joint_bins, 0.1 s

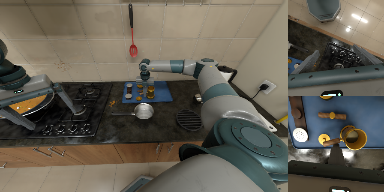R joints 83 56 -90 97 -95 85 81, 611 -376 64, 0 0 -100, -63 -78 0, 0. L joints 106 35 -86 116 -72 96 -98, 506 132 280, 0 0 -100, 0 100 0, 128. Torso joints 734. Head -33 43. Camera 125 -46 605, 61 -40 -69, -55 -84 0

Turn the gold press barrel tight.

128 125 129 111 129 127 112 1 128 128 128 128 128 128 128 255 128 128 128
